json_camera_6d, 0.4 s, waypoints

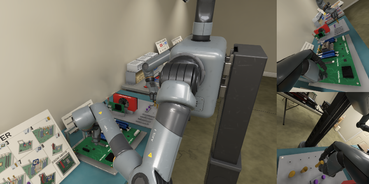R 113 63 1323, 0 90 43, 28 41 -87, 0, tips 15 35 123, 25 59 125, 6 45 63, -14 42 56. L -193 226 892, 0 90 43, 6 43 -90, 0, tips 17 -36 124, 24 -56 125, 6 -44 75, -13 -40 67. Base. Camera 702, 0 -90 -43
{"right": {"position": [0.113, 0.063, 1.323], "rotation": [0.959, -0.122, 0.254, 0.282, 0.413, -0.866], "gripper": 0.000, "thumb": [0.015, 0.035, 0.123], "index": [0.025, 0.059, 0.125], "middle": [0.006, 0.045, 0.063], "ring": [-0.014, 0.042, 0.056]}, "left": {"position": [-0.193, 0.226, 0.892], "rotation": [0.998, -0.027, 0.049, 0.056, 0.426, -0.903], "gripper": 0.000, "thumb": [0.017, -0.036, 0.124], "index": [0.024, -0.056, 0.125], "middle": [0.006, -0.044, 0.075], "ring": [-0.013, -0.040, 0.067]}, "base": [0.000, 0.000, 0.000]}

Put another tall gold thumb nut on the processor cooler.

{"right": {"position": [0.090, 0.042, 1.294], "rotation": [0.959, -0.123, 0.255, 0.283, 0.411, -0.867], "gripper": 0.000, "thumb": [0.020, 0.050, 0.118], "index": [0.024, 0.044, 0.119], "middle": [0.006, 0.045, 0.063], "ring": [-0.014, 0.043, 0.056]}, "left": {"position": [-0.193, 0.226, 0.892], "rotation": [0.998, -0.027, 0.049, 0.056, 0.426, -0.903], "gripper": 0.000, "thumb": [0.017, -0.036, 0.124], "index": [0.024, -0.056, 0.125], "middle": [0.006, -0.044, 0.076], "ring": [-0.013, -0.040, 0.067]}, "base": [0.000, 0.000, 0.000]}
